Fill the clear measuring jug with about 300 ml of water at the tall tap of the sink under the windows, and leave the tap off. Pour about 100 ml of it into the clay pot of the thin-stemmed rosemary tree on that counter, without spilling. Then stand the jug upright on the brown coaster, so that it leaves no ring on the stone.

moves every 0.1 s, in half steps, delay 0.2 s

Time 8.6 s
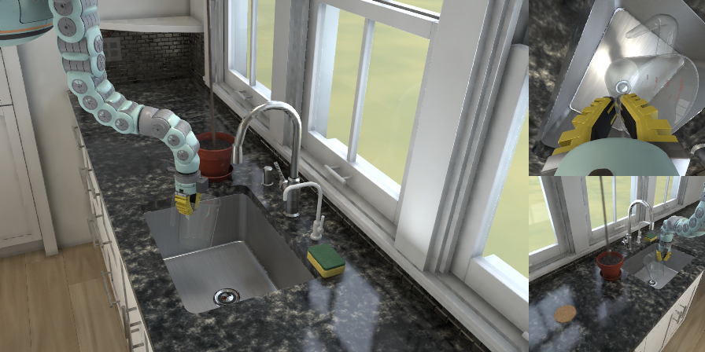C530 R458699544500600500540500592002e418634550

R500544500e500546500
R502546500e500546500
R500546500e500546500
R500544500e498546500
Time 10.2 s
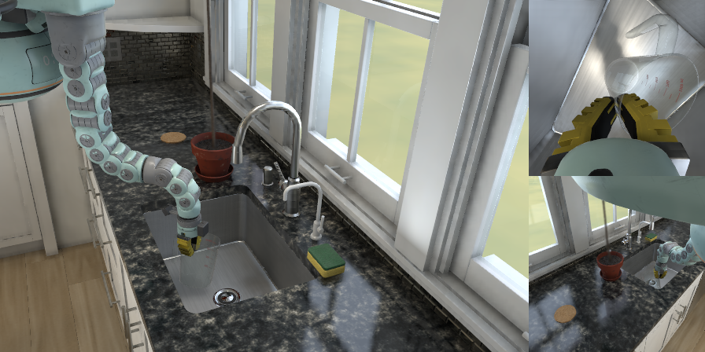C530 R457734544499600500540500592002e418670550

hold
hold
hold
hold
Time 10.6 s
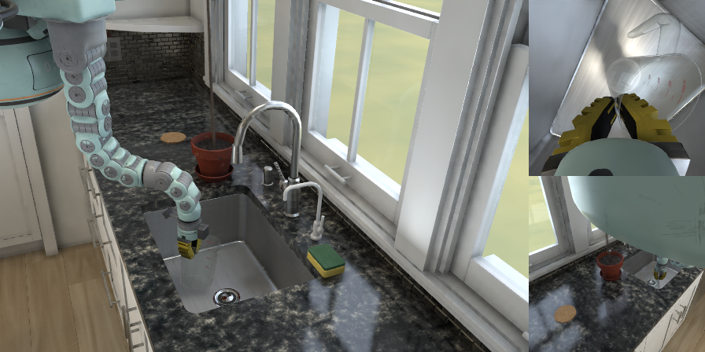C530 R458736544500600500540500592002e418672550

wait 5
R513500499
R527502498500498500500
R556506496
R575508494
R579508492
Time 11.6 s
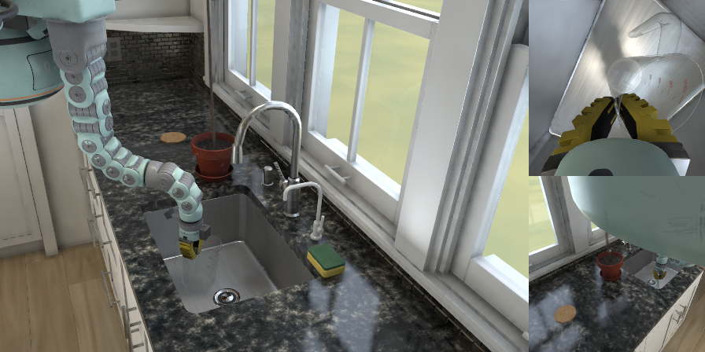C530 R461736544499600500540500592002e424671549

R571510493
R552512495500498498500
R537508498
R519506498
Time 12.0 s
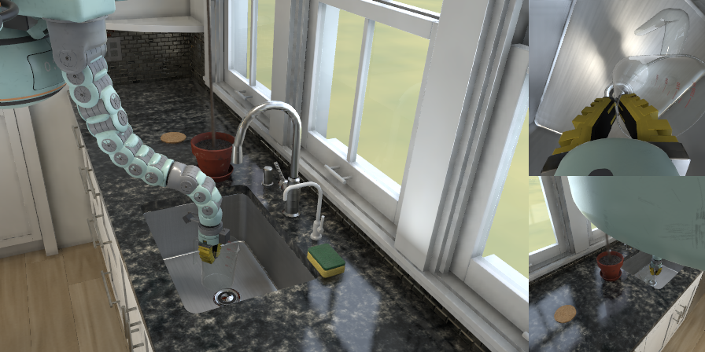C530 R476739543499600500540500592002e441667546

hold
hold
hold
hold
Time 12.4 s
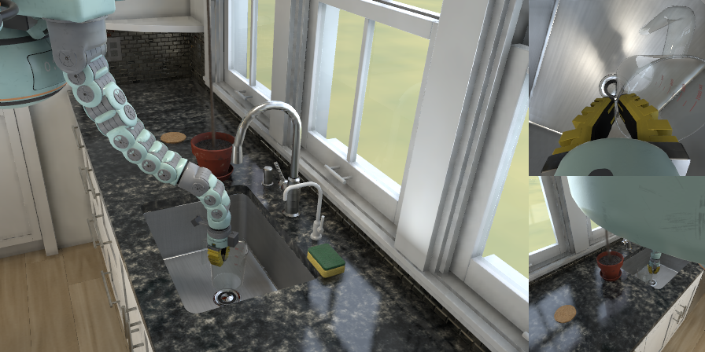C530 R479740542500600500539500592002e444665546

R500504500
R500506500
R500510500
R500510502
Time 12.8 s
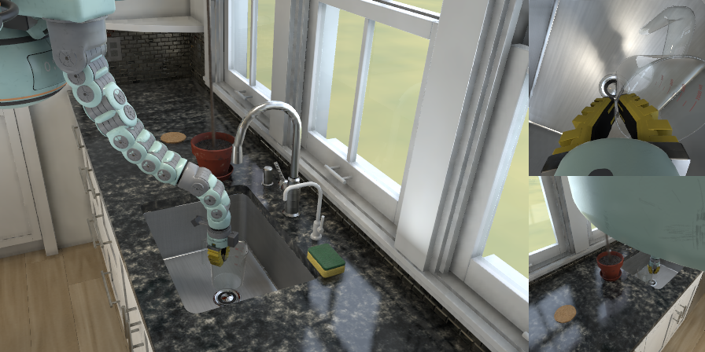C530 R479740542500600500539500592002e445665546

R498510502
R498498500
hold
hold
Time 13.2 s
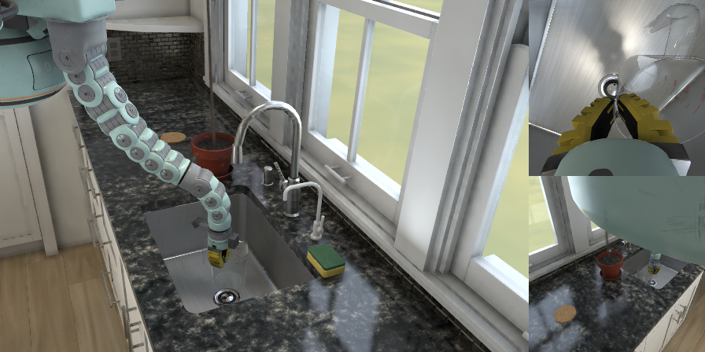C530 R480741542500600500539500592002e445665545

hold
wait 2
R500502502500500500538
hold
hold
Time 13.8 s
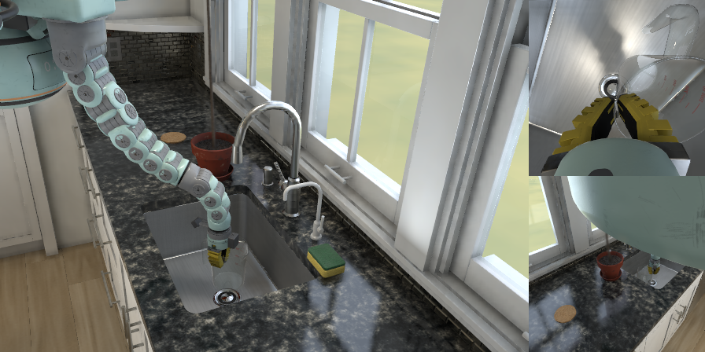C530 R479741542500600500539500592002e445665545

hold
hold
hold
hold
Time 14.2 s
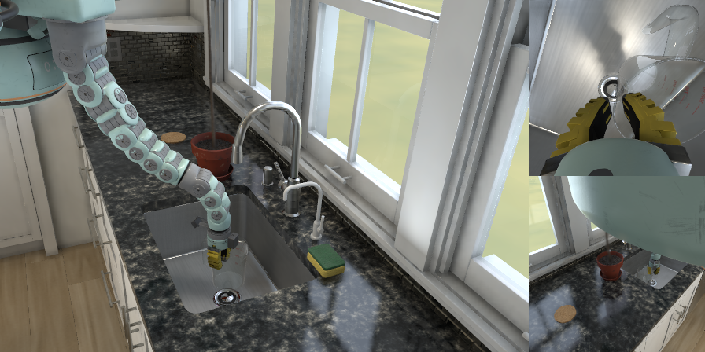C530 R479741542500600500539500592027e445665546

hold
R500496500
R500486500
R500472502
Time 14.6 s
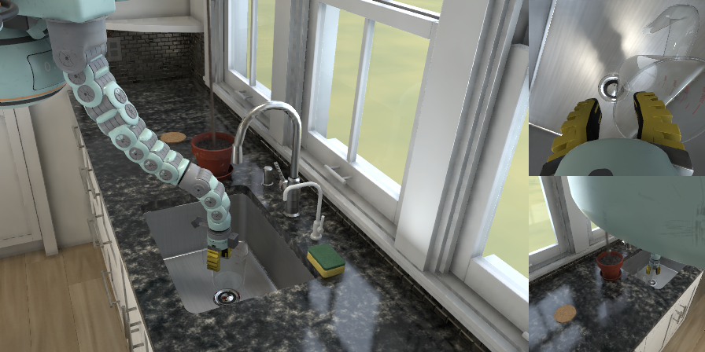C530 R479741542500600500539500592046e445665546

R499458506500502498500
R502444511503506497500
R497438522505510495500e467496530
R499430533508516490500e466490544
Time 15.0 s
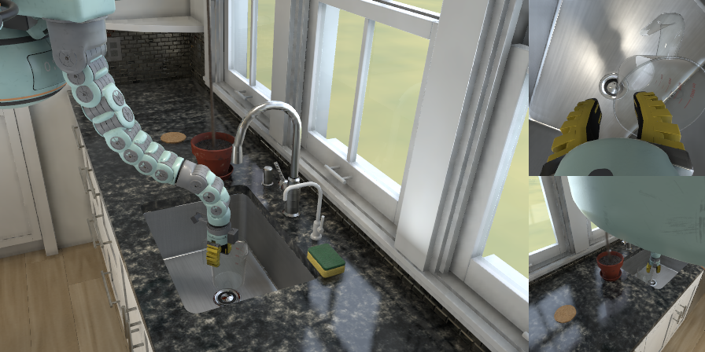C530 R479734543501600501540499592046e439666547

R496430548514524484500
R496432556514528481500
R493436562516530481500
R492438564517532479490
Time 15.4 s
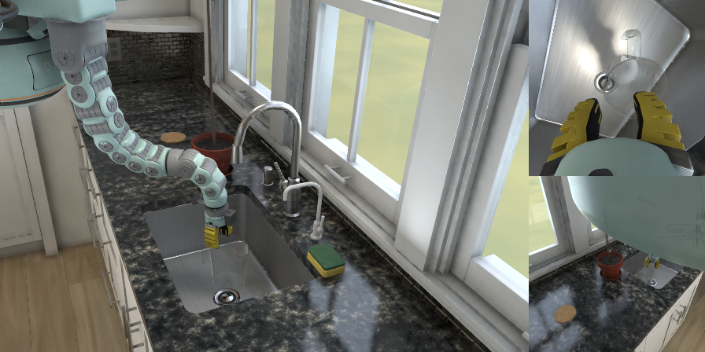C530 R478721550511599507550489586046e431664557

R495438562517532479500
R496438565517532479500
R508438559519532479500
R520440551519532479500
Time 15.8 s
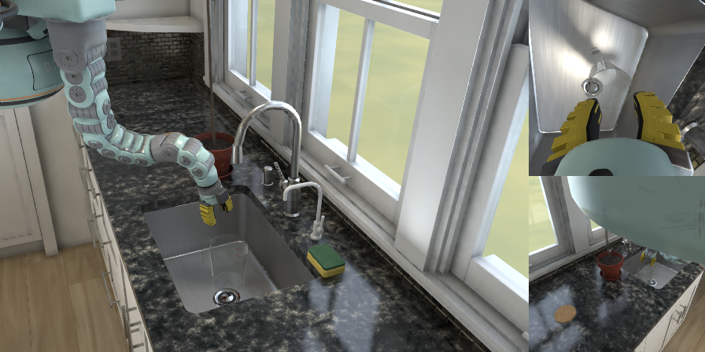C530 R477708563527595514564472572045e421660567

R541438539517532477500
R558438533517530477500
R570438527517530477500
R577438525517532477500
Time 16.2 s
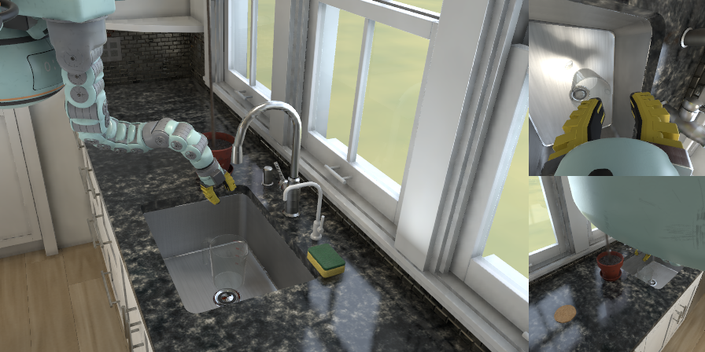C530 R483694573546587518572452550038e419655575

R575438524517532477500
R577438523517530477500
R572442519517528479500
R566448516514526481500
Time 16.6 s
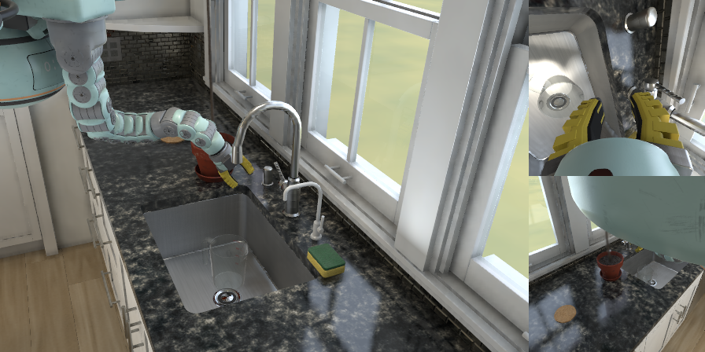C530 R497683578561578516572438530038e426649580

R550458515512520484500
R535472510508514490500
R515488507505508495500
R508494502
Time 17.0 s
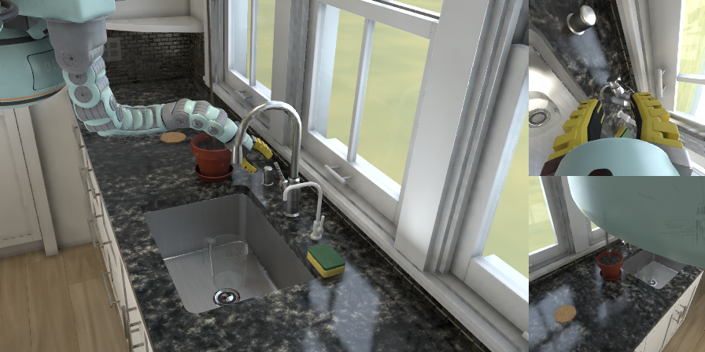C530 R509673581572569512568427513038e431645582

hold
hold
hold
R506502499
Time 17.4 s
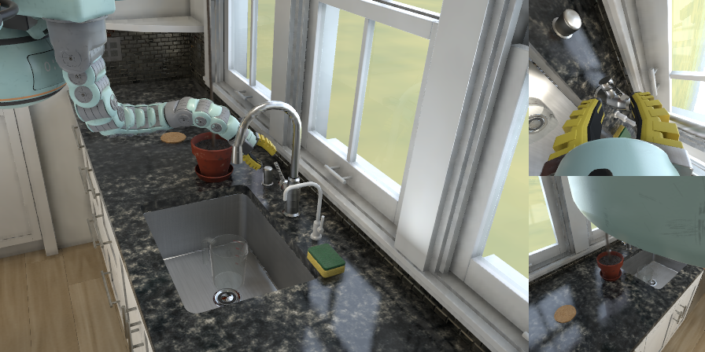C530 R510672581573568511567426510038e431645582

R515508497
R528514496
R533522497
R535526499
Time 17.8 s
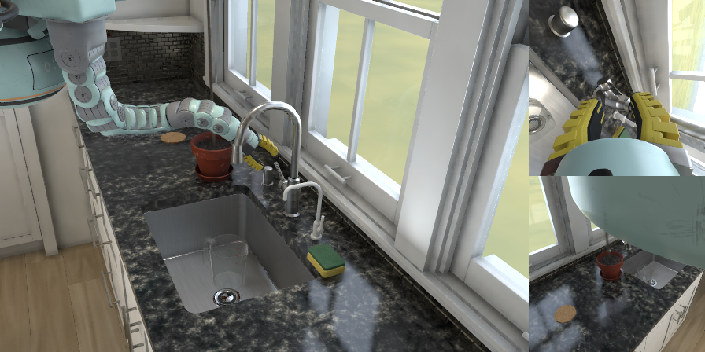C530 R513674581573567511567426510038e434646580

R531528498
R522520501
R514514501
hold
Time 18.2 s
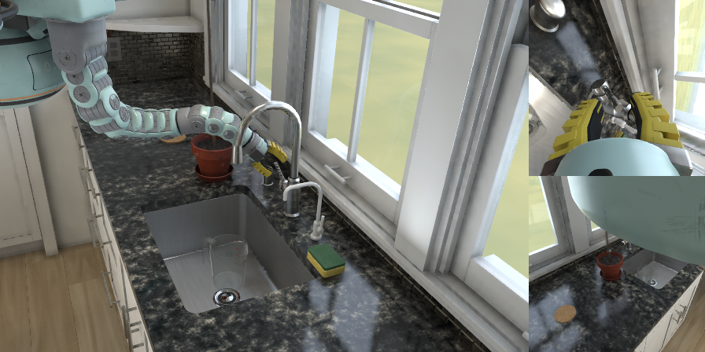C530 R519679581573568511567426510038e439647576

hold
hold
R500502502500500500462
hold
hold
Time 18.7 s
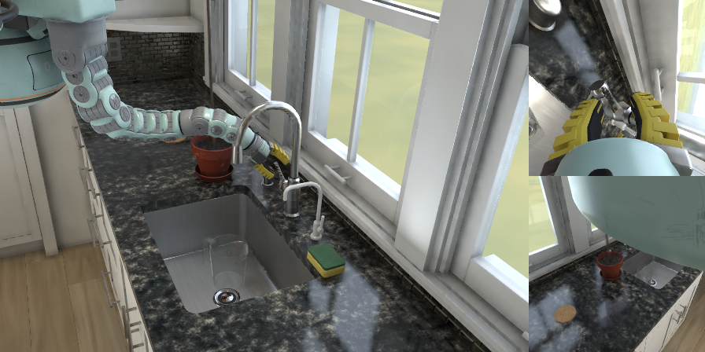C530 R520680580573568511567426510038e440648576

hold
hold
hold
hold
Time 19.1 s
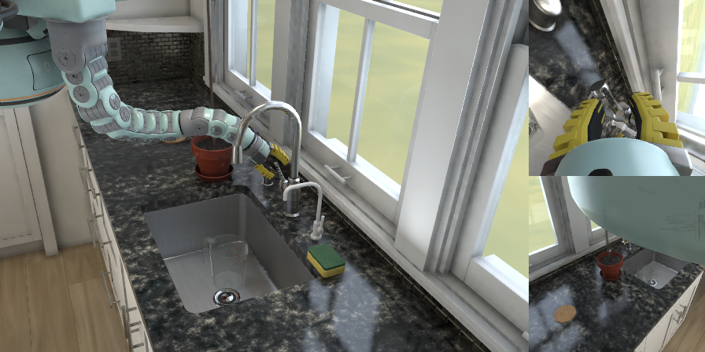C530 R520680581573568511567426510026e440648576

hold
R504494499500500498500
hold
hold
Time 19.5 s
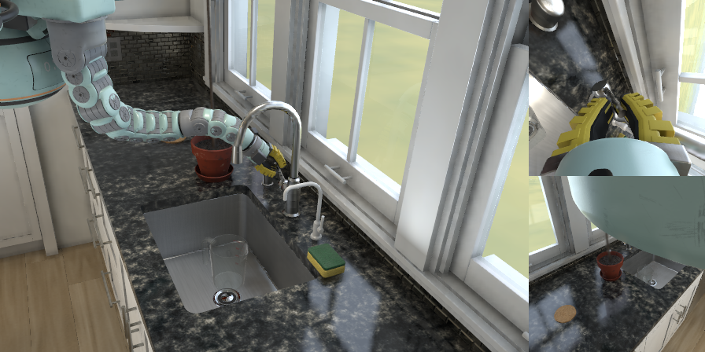C530 R519680581572568511567427510008e440648576

hold
R500500492501502496500
R492504488502502492500
R485510484502502490500
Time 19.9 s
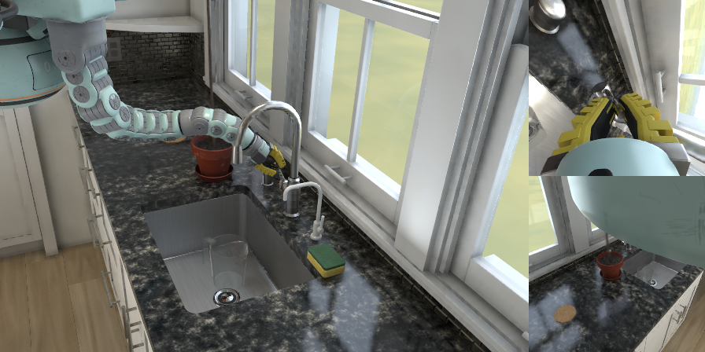C530 R519680581572568512568427510007e440648576

R479516481500502492500
R479518481499502494500
R481520482499502496500
R489516483
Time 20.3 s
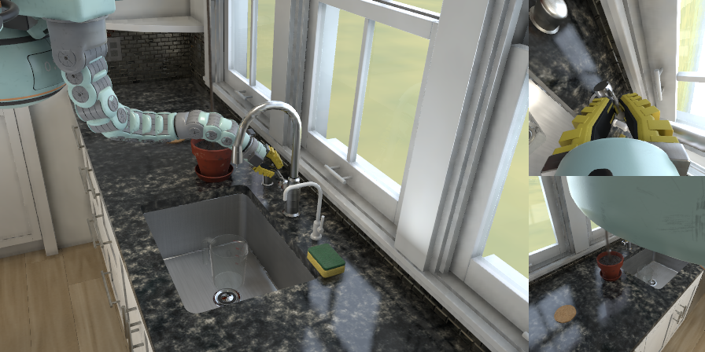C530 R517681580576564513563423508006e435651576

hold
hold
hold
hold
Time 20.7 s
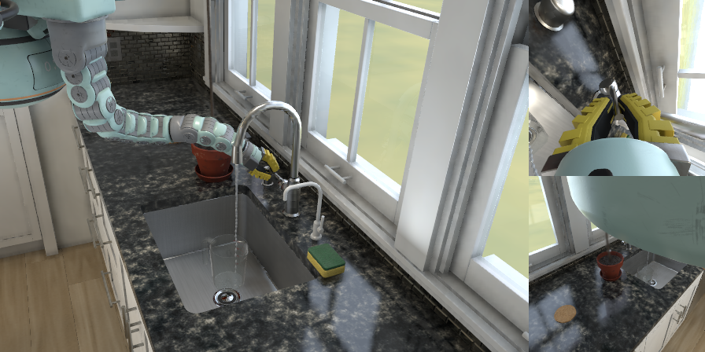C530 R515683579577562514562422507006e433652576

hold
hold
hold
hold
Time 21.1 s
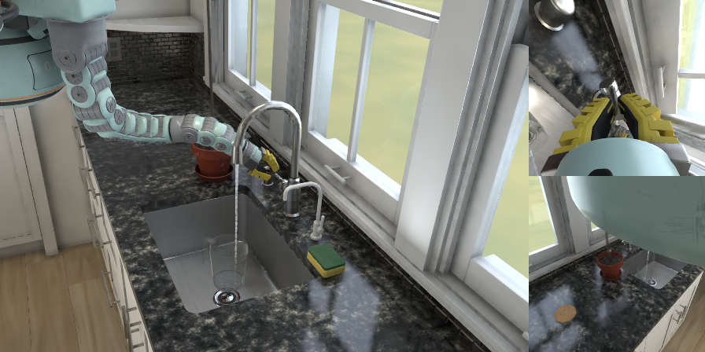C530 R515683579577562514562422508006e433652576

hold
hold
hold
hold
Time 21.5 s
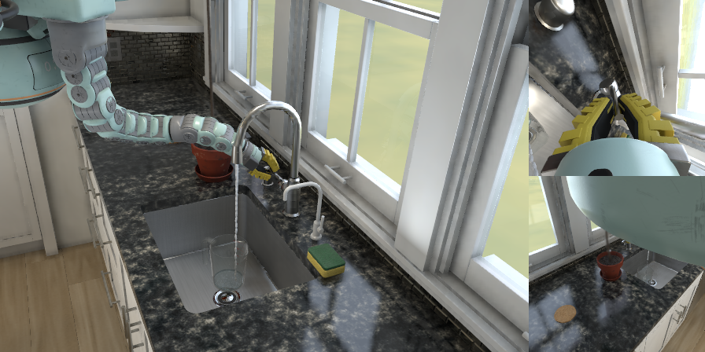C530 R515683579577562514562422508006e433652576

hold
hold
hold
hold
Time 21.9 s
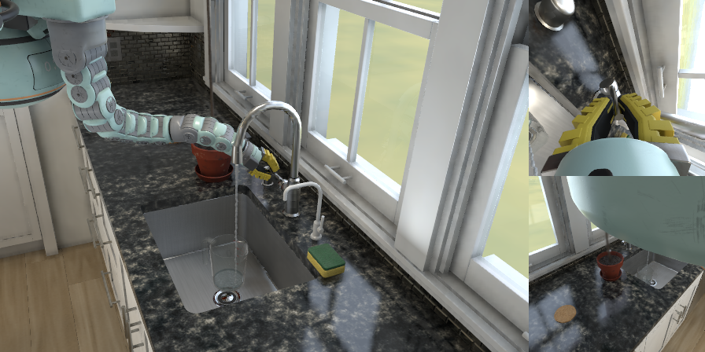C530 R515683579577562514562422508006e433652576

hold
hold
hold
hold
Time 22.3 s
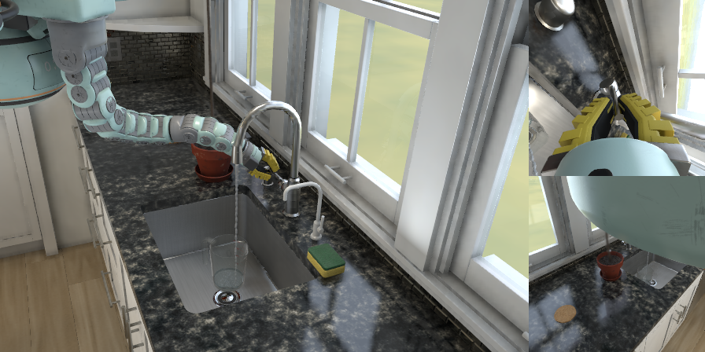C530 R515683579577562514562422508006e433652576

hold
hold
hold
hold
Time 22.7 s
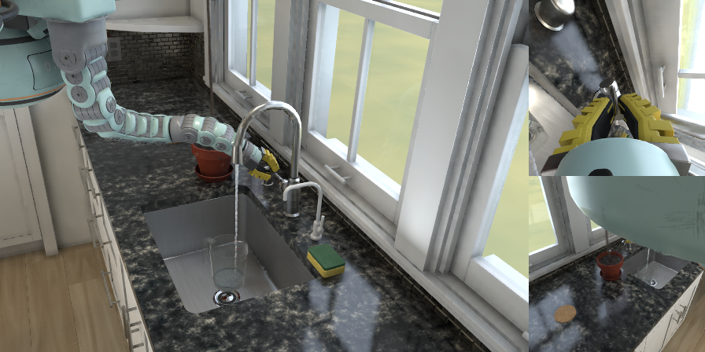C530 R515683579577562514562422508006e433652576

hold
hold
hold
hold
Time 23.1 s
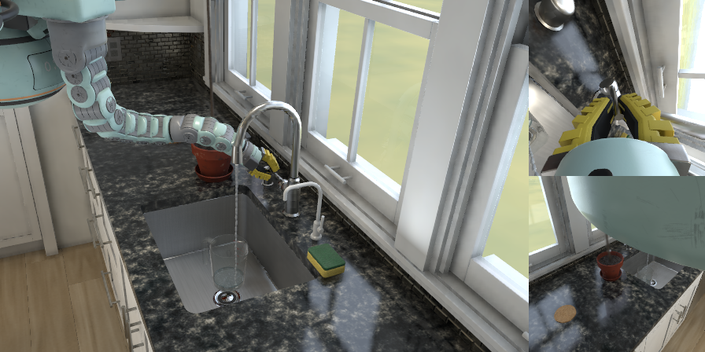C530 R515683579577562514562422508006e433652576

hold
hold
hold
hold
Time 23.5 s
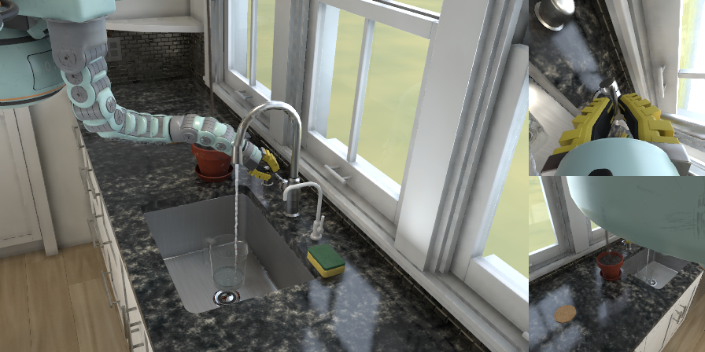C530 R515683579577562514562422508006e433652576

hold
hold
hold
hold
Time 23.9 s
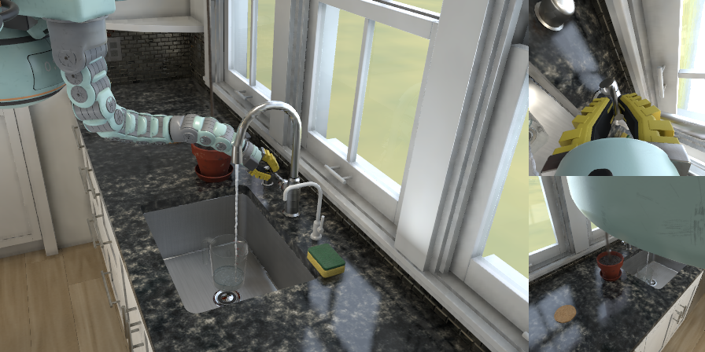C530 R515683579577562514562422508006e433652576

hold
hold
hold
hold
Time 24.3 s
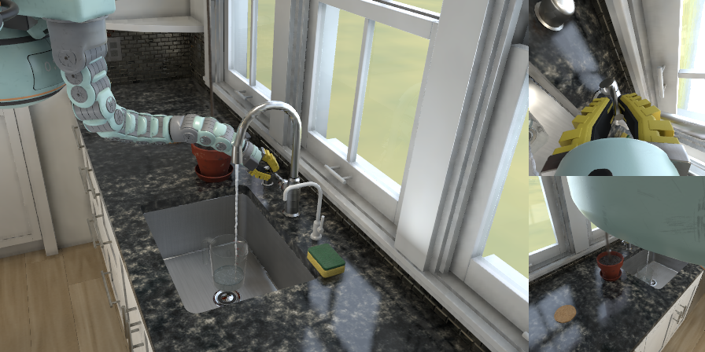C530 R515683579577562514562422508006e433652576

hold
hold
hold
hold
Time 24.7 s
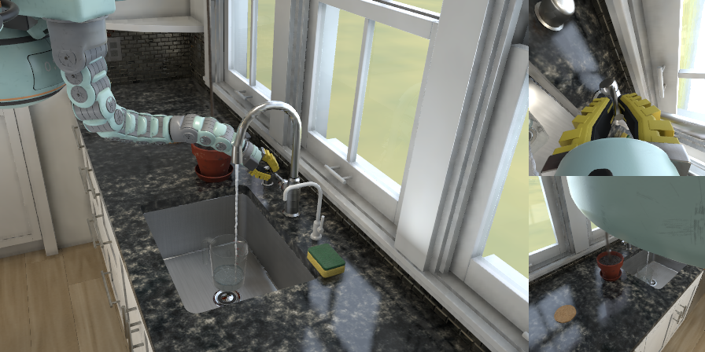C530 R515683579577562514562422508006e433652576

hold
hold
hold
hold
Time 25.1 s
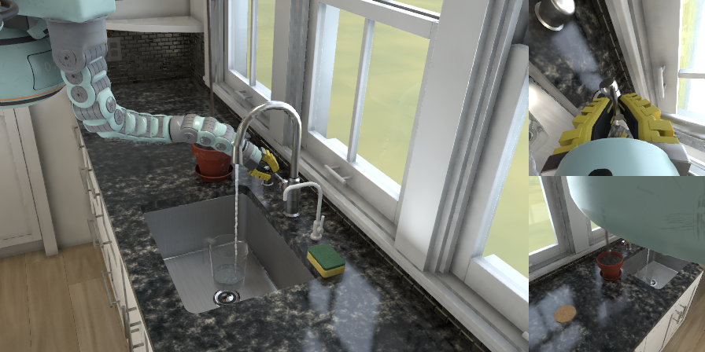C530 R515683579577562514562422508006e433652576

hold
hold
hold
hold
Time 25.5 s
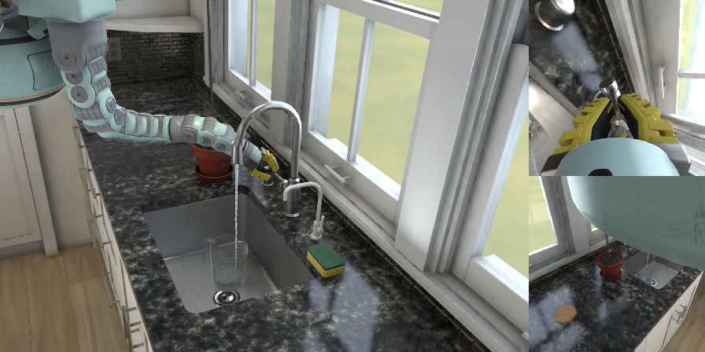C530 R515683579577562514562422508005e433652576

hold
R500506490
R506500493497500503500
R513494497497500505500
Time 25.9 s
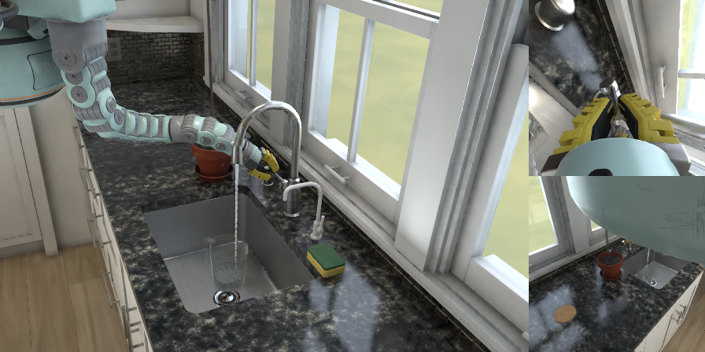C530 R515683579577562514562422508006e433652576

R520486500497500505500
R528480504495502503520
R529480506497502503500
R528482504498502502500
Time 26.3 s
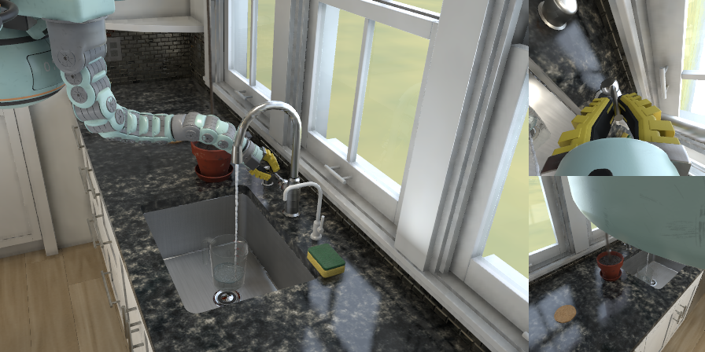C530 R517682580574567512566425510006e437649576

R527484506498500502500
R531484507498500502500
R529488508
R523494507500502502500
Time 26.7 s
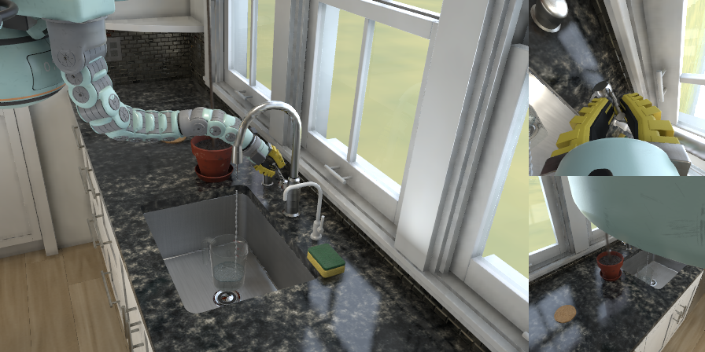C530 R520680581572569511568427511022e442647576

R519492506500502500500
R519490506500500498500
hold
R517490506501500494505
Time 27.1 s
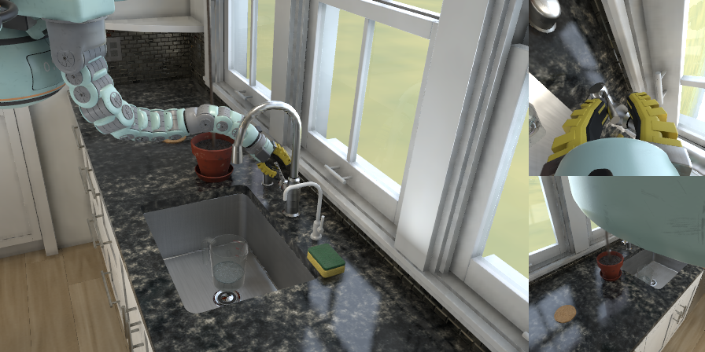C530 R522680582569572509571430512029e444646575

hold
hold
hold
hold
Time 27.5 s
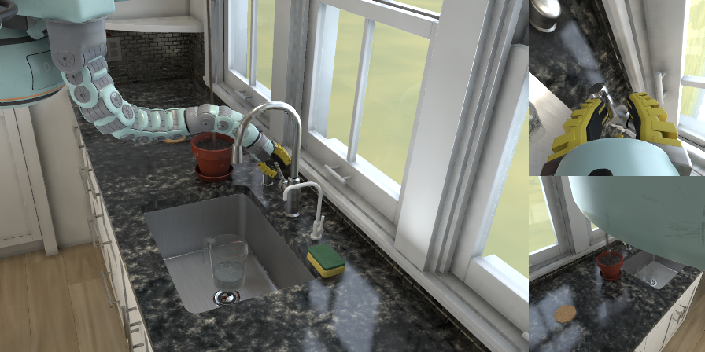C530 R522680582569572509571430512030e444646575

hold
R512490503503500495508
R504492499504500493500
R497498495504500491500
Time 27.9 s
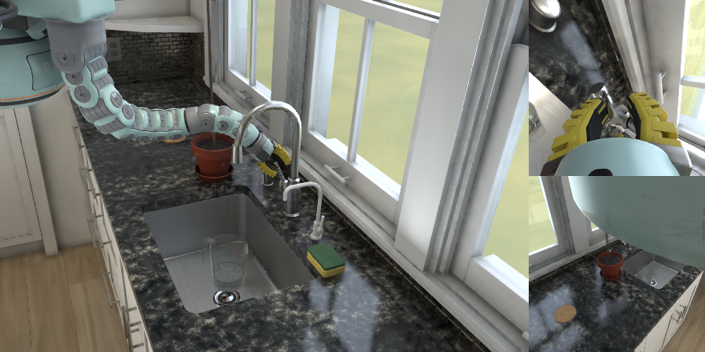C530 R522679582570571509570430512032e444646575

R491500494504500493510
R485496493501500496504
R478488495500500500532
R464482494500502502500
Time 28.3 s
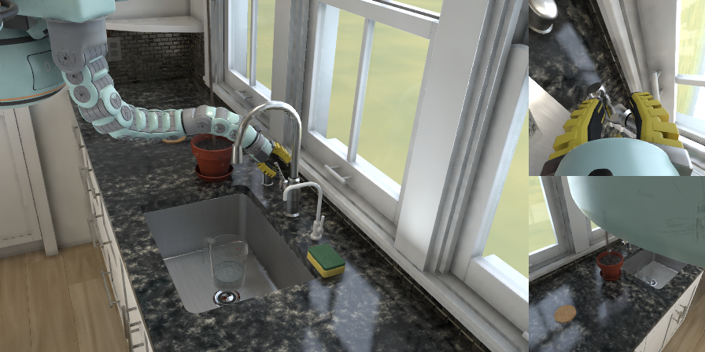C530 R521679581573568511567426510044e440647576

R450480487501506506500
R430496485501510513500
R418518480502514519500
R412544479503520525500e446516513
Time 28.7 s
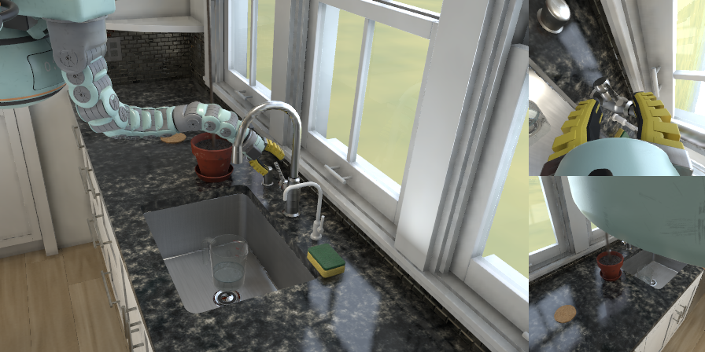C530 R513675579572569510569428508044e433645580

R411562477504524529500
R409572476505524532500
R411572477505524532500
R414574480505526532500
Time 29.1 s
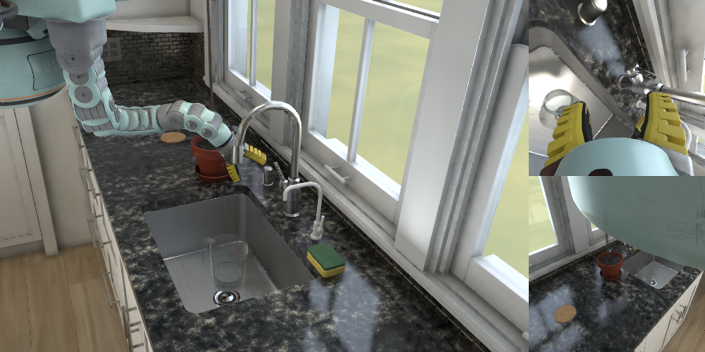C530 R496684575560580504580440496073e422648582

R425570480506526530500
R439566481508526530500
R453564482507524532500
R468560485505524532500
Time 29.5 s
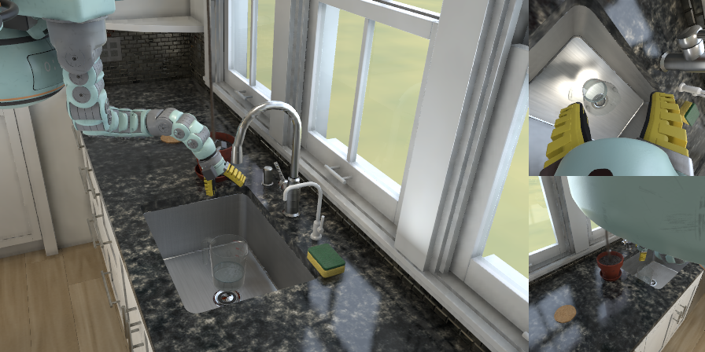C530 R479698571542591499589458480073e417651582

R478558487506524530500
R482556488508524530500
R484556488508524530500
R484552488506522528500
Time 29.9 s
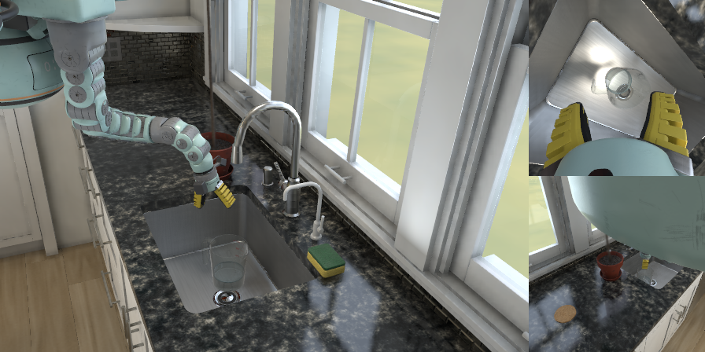C530 R473712567519598497590481461073e423655579

R484544490505518524500
R488530491504514517500
R493518496504508511500
R498508498501504504500
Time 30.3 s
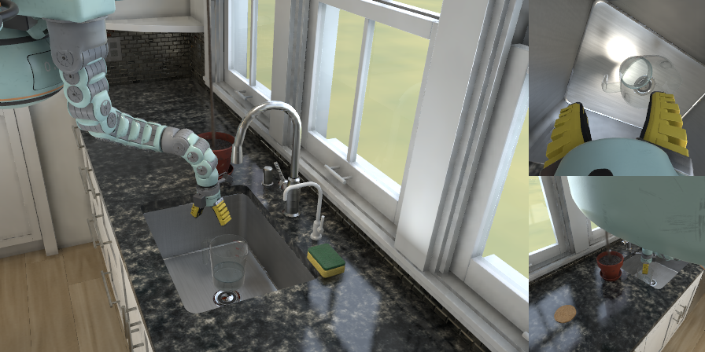C530 R470721565503600499586497450073e429658573

hold
hold
hold
R498512502
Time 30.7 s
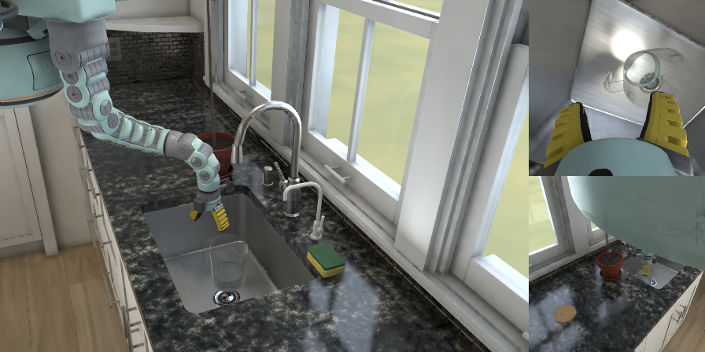C530 R469723564500600500585500447073e430658572

R497526503
R495548503
R497564503
R497574503502500498500
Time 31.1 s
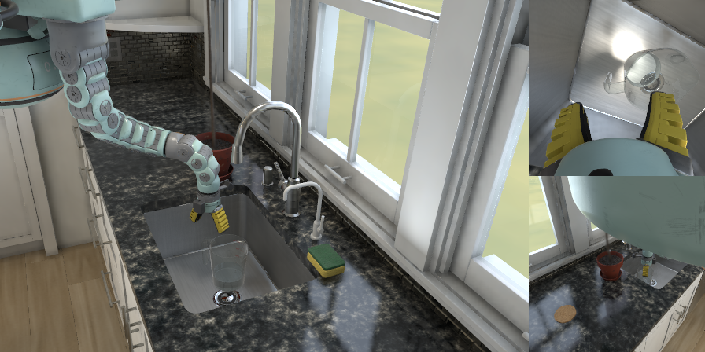C530 R469726565500600499585500447073e430660571

R497576503
R500568502e521528458
R498556502
R500542500
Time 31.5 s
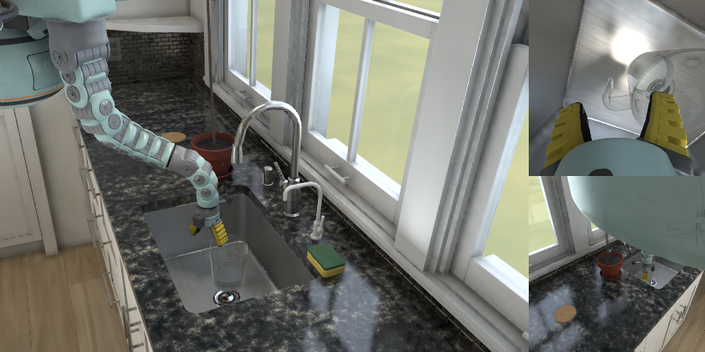C530 R468741565499600500585500447073e435666563

R500528500e533500478
R500518500e528496485
R498510502e515498495
Re507500497
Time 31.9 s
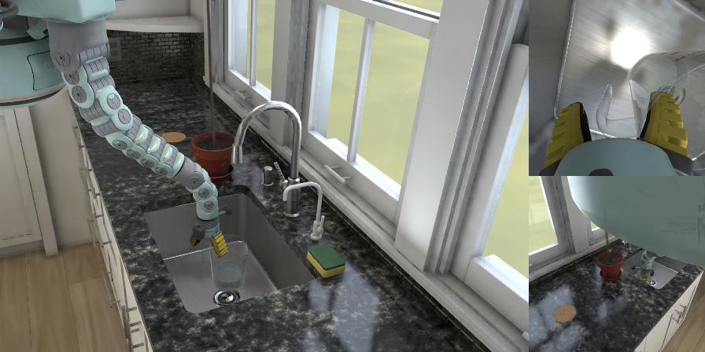C530 R469749565500600500585500447073e441666558

R494504501
R496502499500500502460
R498502500500500502460
R502500500500500500460
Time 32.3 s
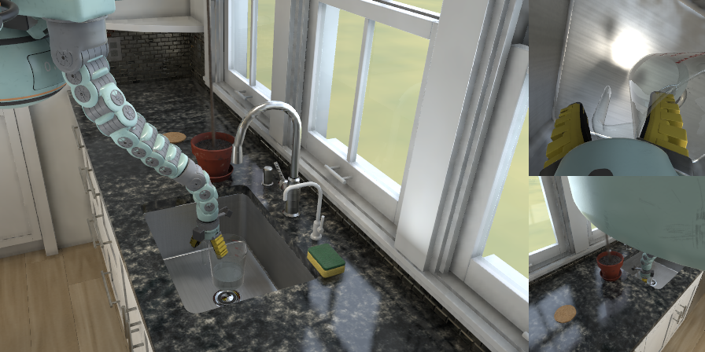C530 R468750565500600500585500447073e442666558

hold
R496502501500500500460
R498502502500500500460
R498502500500500500490
